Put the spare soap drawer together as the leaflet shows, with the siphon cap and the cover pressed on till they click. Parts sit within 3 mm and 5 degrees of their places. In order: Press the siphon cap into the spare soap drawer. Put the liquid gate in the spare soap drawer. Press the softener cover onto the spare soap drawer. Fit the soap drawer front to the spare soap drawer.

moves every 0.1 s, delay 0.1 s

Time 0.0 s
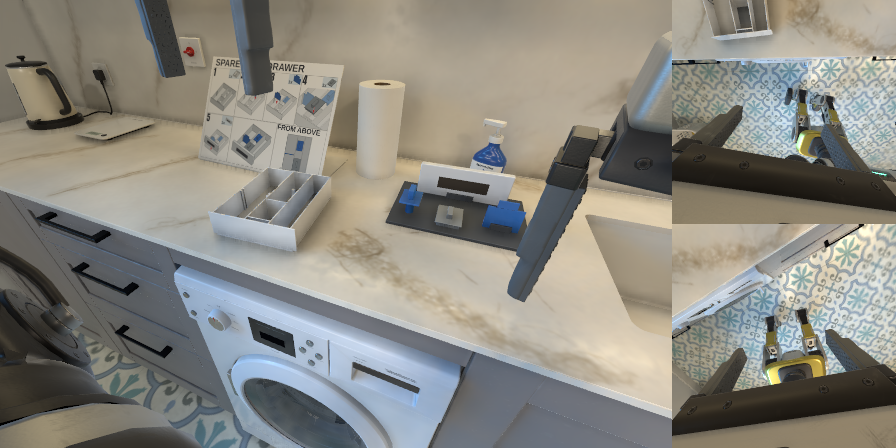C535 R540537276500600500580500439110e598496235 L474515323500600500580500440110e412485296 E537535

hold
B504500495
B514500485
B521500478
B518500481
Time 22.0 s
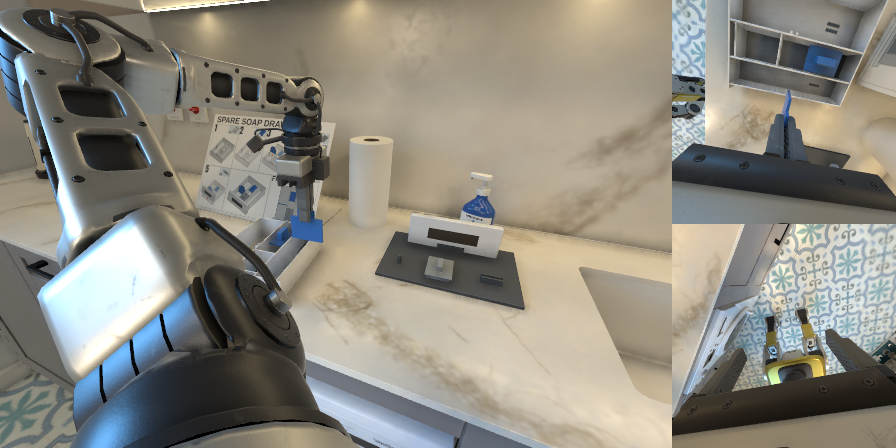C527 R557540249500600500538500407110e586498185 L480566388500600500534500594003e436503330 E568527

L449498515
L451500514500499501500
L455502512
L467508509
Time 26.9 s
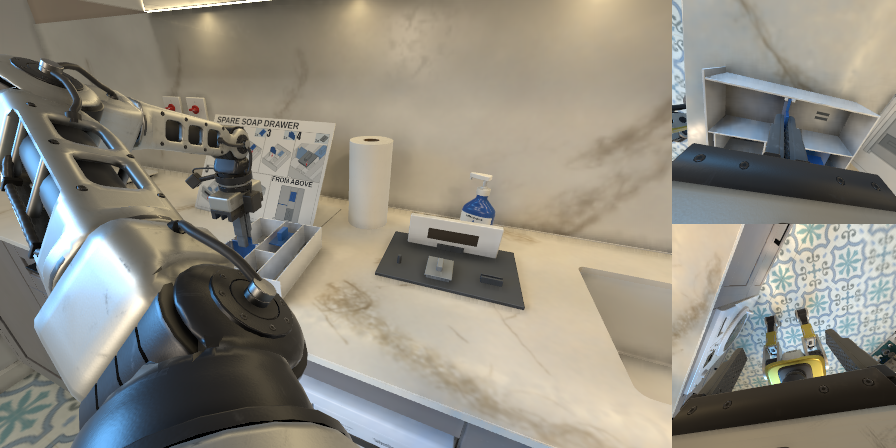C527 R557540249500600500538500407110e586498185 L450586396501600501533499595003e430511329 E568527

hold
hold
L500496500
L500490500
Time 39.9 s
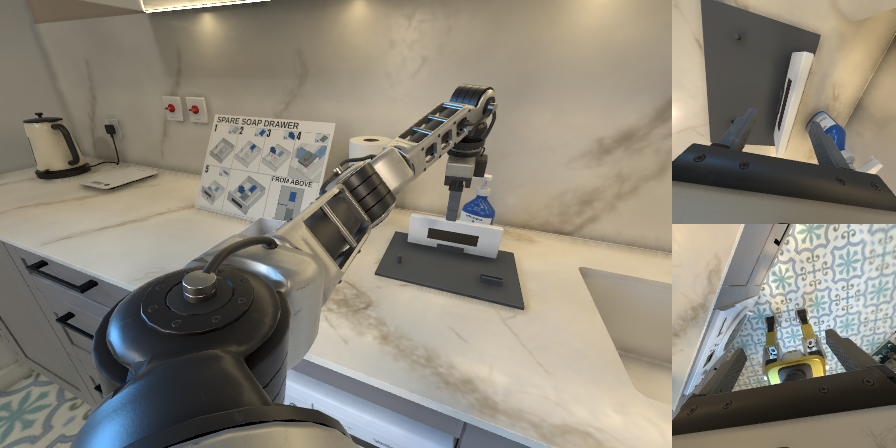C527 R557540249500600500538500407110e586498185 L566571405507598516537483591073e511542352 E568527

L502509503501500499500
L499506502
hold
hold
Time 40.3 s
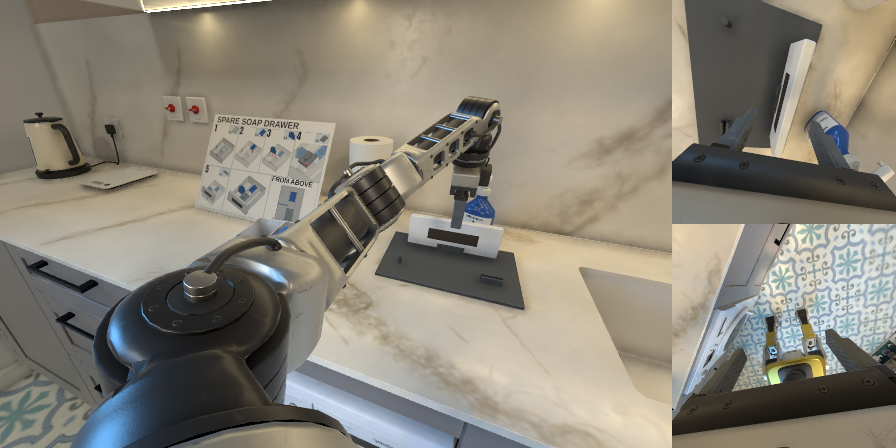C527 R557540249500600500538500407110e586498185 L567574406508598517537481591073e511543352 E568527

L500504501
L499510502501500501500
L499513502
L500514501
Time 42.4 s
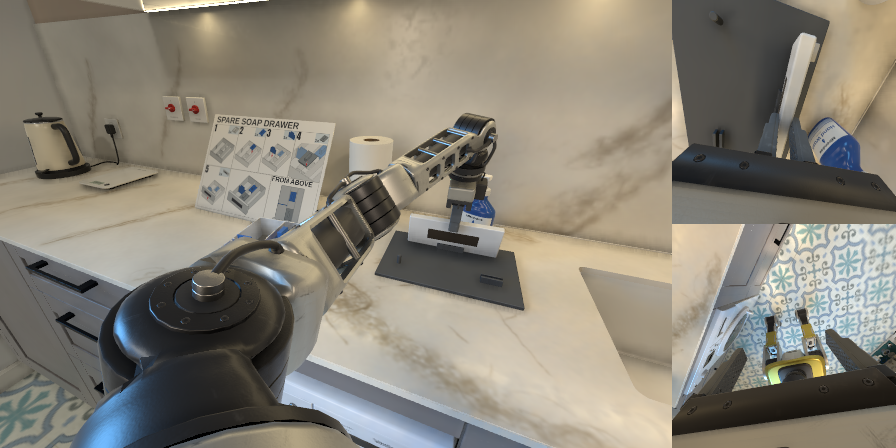C527 R557540249500600500538500407110e586498184 L567579406507598517538481591015e510545352 E568527

L490474496
L476475492
L463478488499499500500
L454482485498499501500
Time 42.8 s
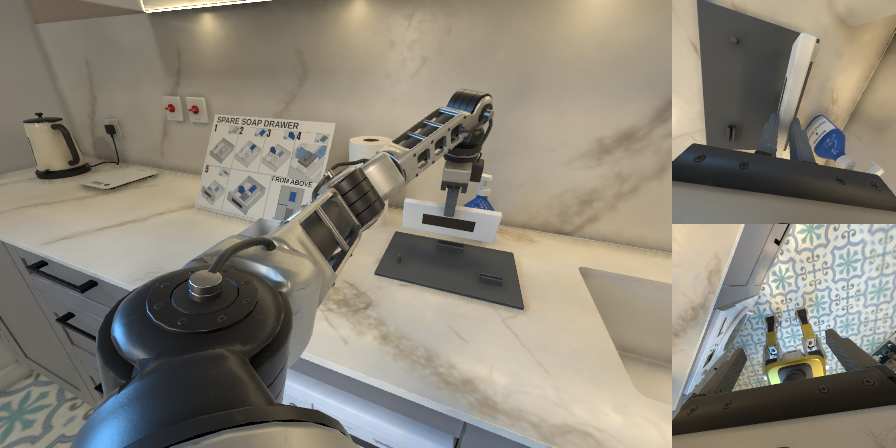C527 R557540249500600500538500407110e586498185 L557569403507598518537480591015e499545356 E568527

L451486483497499501500e448496509
L449490482496499501500e444492505
L448492482496499501500e445490501
L449492482496499501500
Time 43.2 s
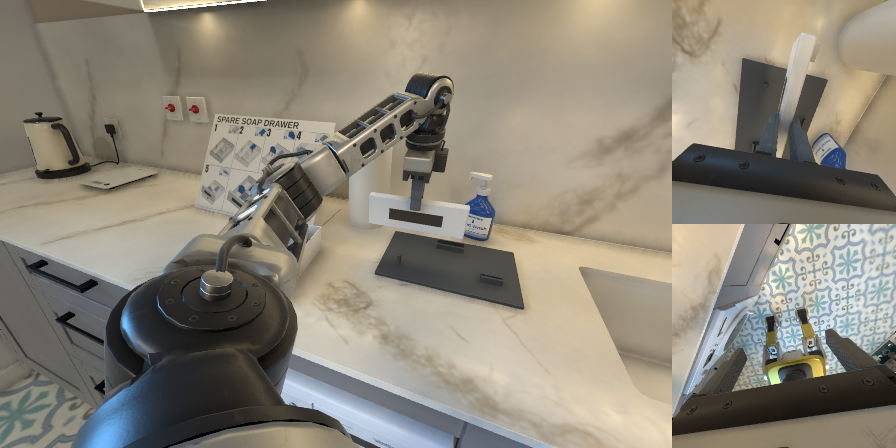C527 R557540249500600500538500407110e586498184 L536564396506599515536484592015e476542358 E568527

L449493482496499502500
L448494482
L448495481497499501500
L448495481496499501500
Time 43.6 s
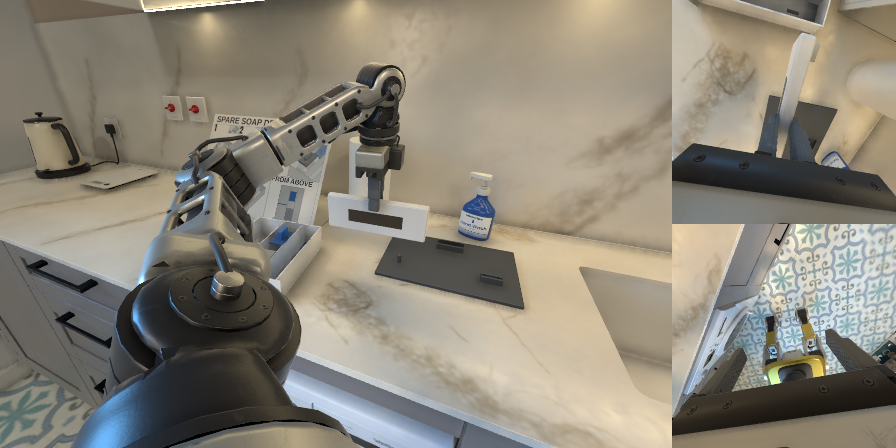C527 R557540249500600500538500407110e586498184 L514561388504599511535488593015e452535352 E568527

L448495482496499501500
L448497482496499501500e454471465
L448497482497499501500
L449497482497499501500
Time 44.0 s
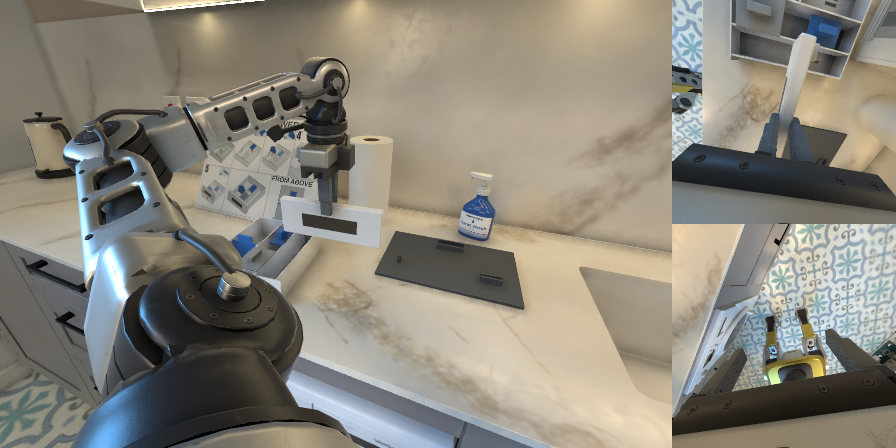C527 R557540249500600500538500407110e586498185 L491560380502600506534494594015e432524337 E568527

L449499482497499501500e468487461
L449501483497499501500
L449502483497499501500
L451504483498499501500
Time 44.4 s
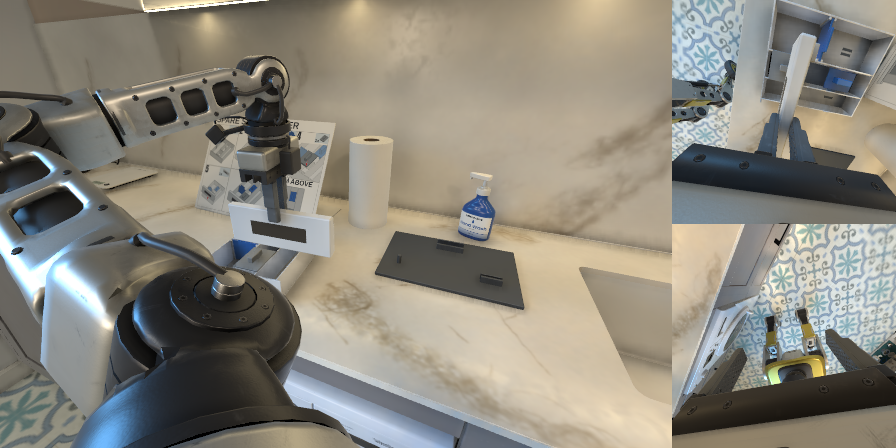C527 R557540249500600500538500407110e586498185 L469560372501600502533498594015e419520320 E568527

L454507484
L465512488499500501500
L478515493
L489514497
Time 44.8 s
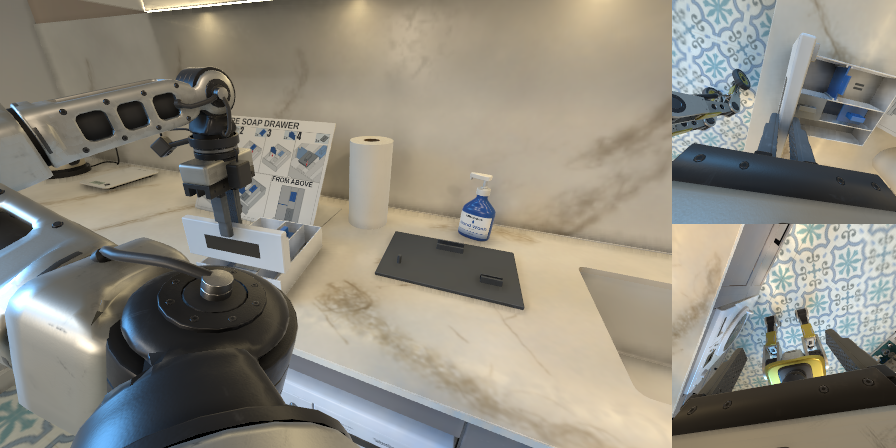C527 R557540249500600500538500407110e586498185 L454565367500600501533499594015e413523308 E568527

L497511499
L500506500
L500503500
hold
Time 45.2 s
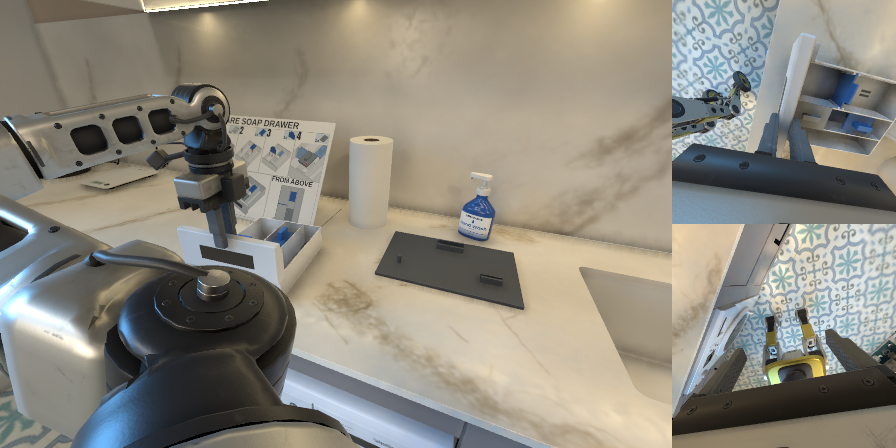C527 R557540249500600500538500407110e586498185 L453569366500600501533500594015e413524307 E568527

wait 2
L500500501
L499502502501500500500
L499504502
L500505500501500500500e498505498
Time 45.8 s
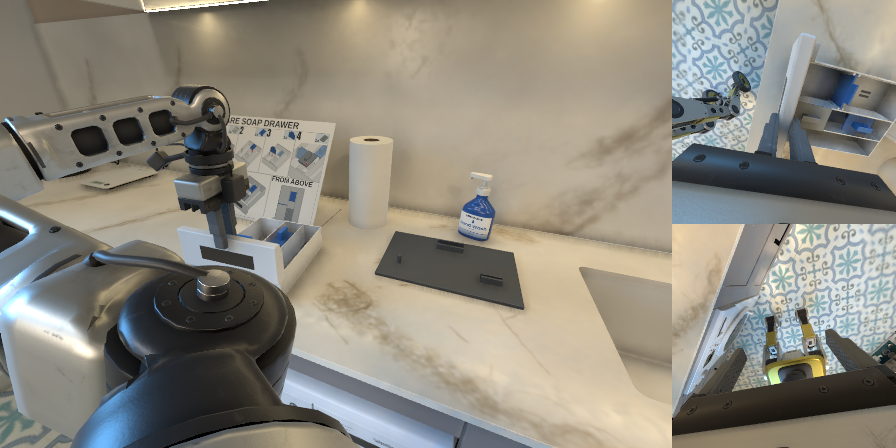C527 R557540249500600500538500407110e586498184 L452569367500600501533499594015e412524307 E568527

L500505500e498507499
L500505500e499504500
L500505500
L500506500
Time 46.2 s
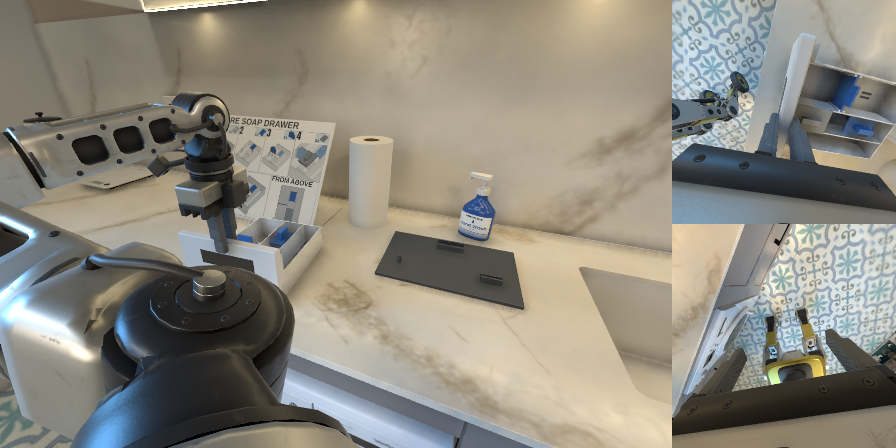C527 R557540249500600500538500407110e586498184 L452572367500600502533498594015e412526307 E568527

L500506500
L500505500
L500505500
L500505500
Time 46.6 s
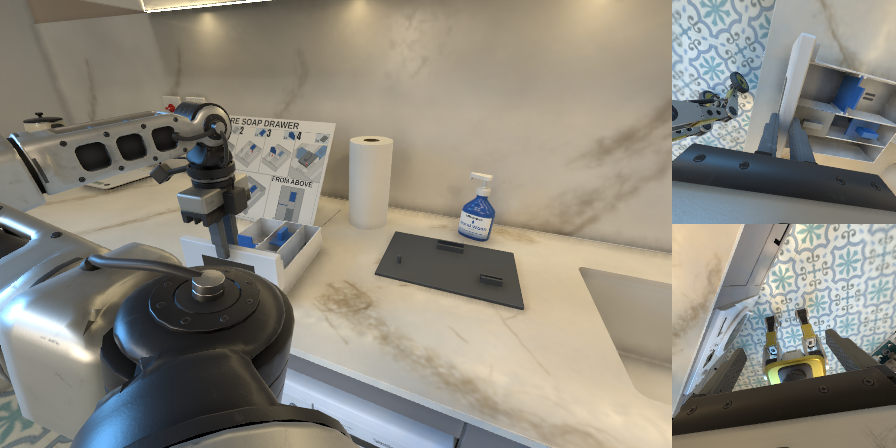C527 R557540249500600500538500407110e586498185 L452574367500600502533498594015e412527307 E568527

L500505500
L500505500
L500505499
L500506500
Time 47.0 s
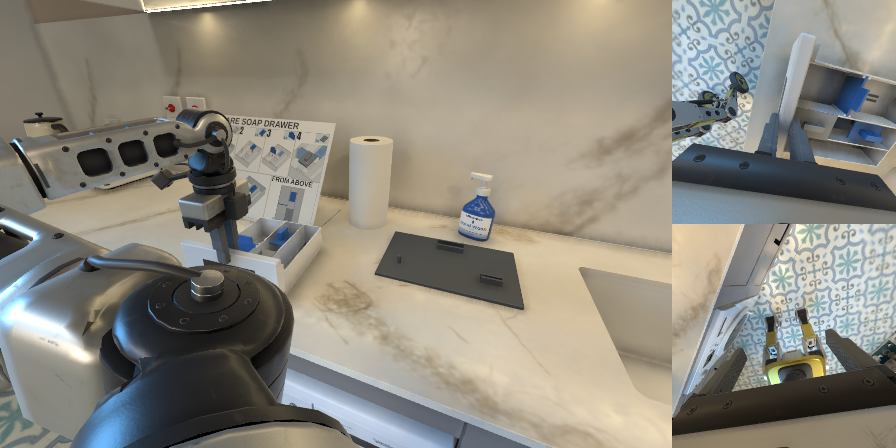C527 R557540249500600500538500407110e586498184 L452577367500600502533498594015e412527306 E568527

L500506500
L500505500
L500505500
L500505500
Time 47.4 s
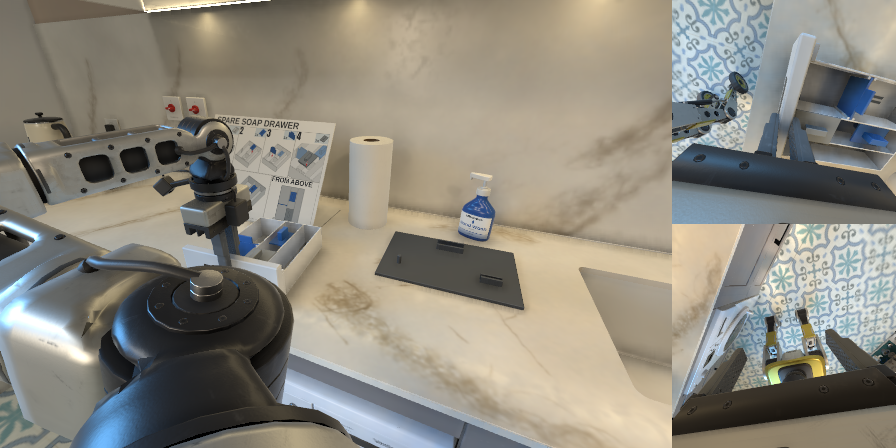C527 R557540249500600500538500407110e586498184 L452579367500600502533498594015e412528306 E568527

L500505500
L500505500
L500506500
L500506500
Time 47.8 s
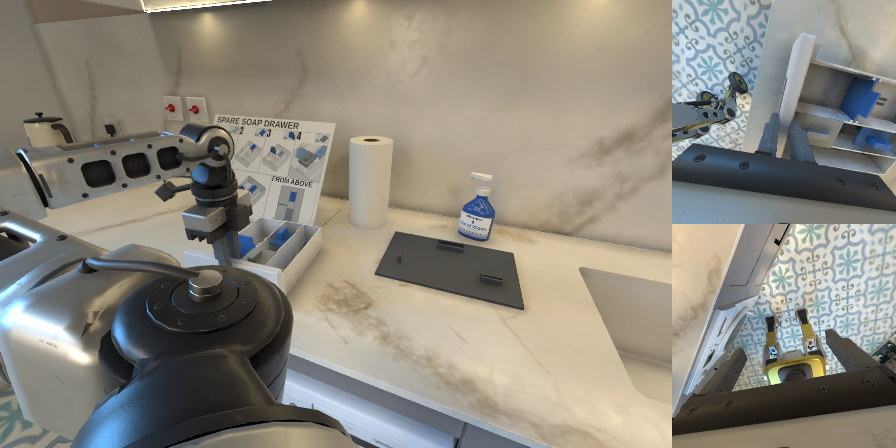C527 R557540249500600500538500407110e586498185 L452582367500600502533498594015e411528306 E568527

L500505500
L500505500
L500505500
L500507500
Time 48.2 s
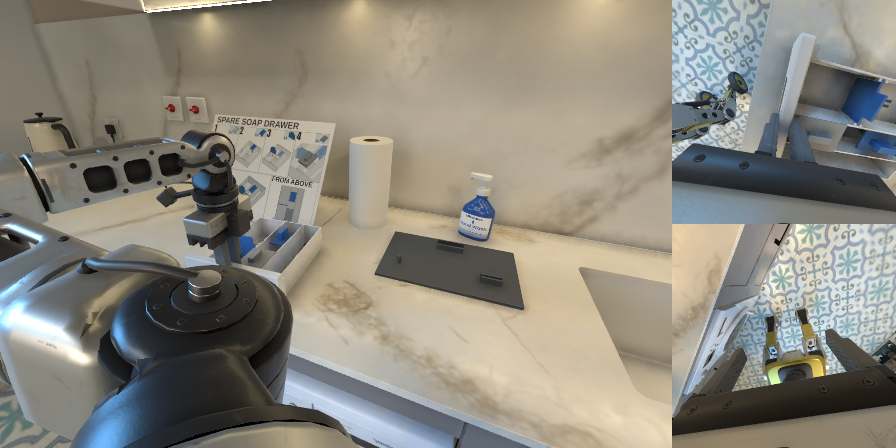C527 R557540249500600500538500407110e586498185 L452584367501600502533498594015e411529307 E568527

L500500501500500500500
L500500500
hold
hold
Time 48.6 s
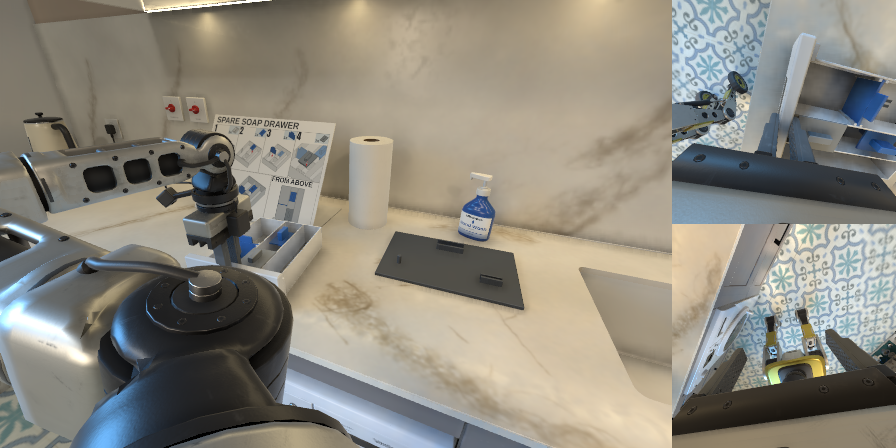C527 R557540249500600500538500407110e586498184 L452584367501600502533498594015e411529306 E568527

hold
hold
L500501500500500500510
hold
hold
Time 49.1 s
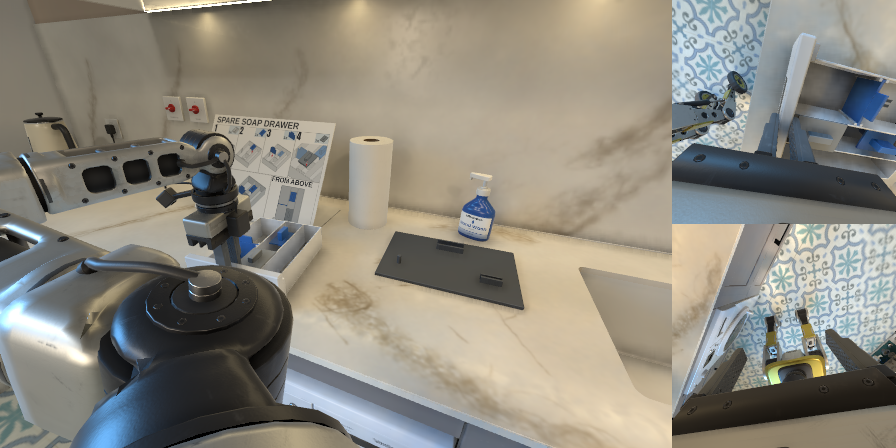C527 R557540249500600500538500407110e586498185 L452584367501600502533498594025e411529306 E568527

hold
L500499500
L500493500
L500486500
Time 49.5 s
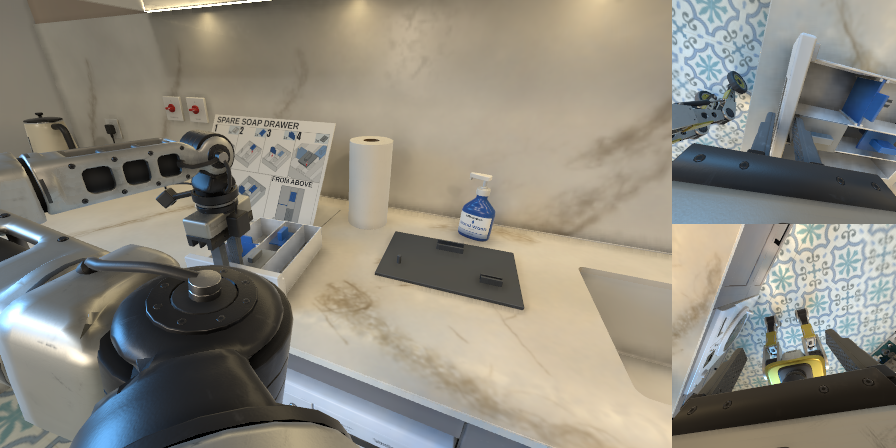C527 R557540249500600500538500407110e586498184 L453583367501600502533498594025e411528306 E568527

L500479499
L501473497500500500540
L503470492500500501540
L505469486499500501540e500493496
